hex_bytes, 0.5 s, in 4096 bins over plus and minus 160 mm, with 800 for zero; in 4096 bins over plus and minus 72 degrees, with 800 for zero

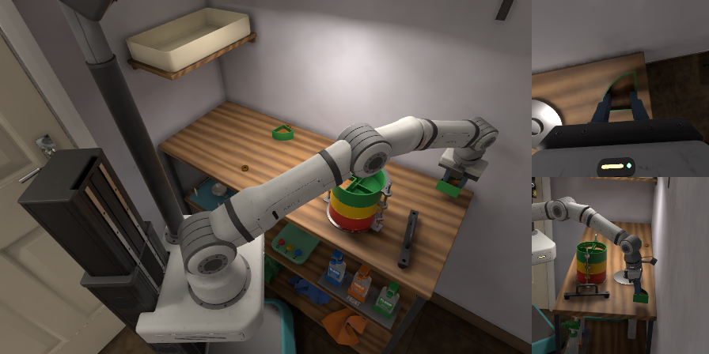R 551 731 682, 14 98 16, 72 1 -70, 34. Base. Camera 810, -5 70 72, 100 7 0

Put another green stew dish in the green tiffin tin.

54A5633B7757807B1CAD4800800800
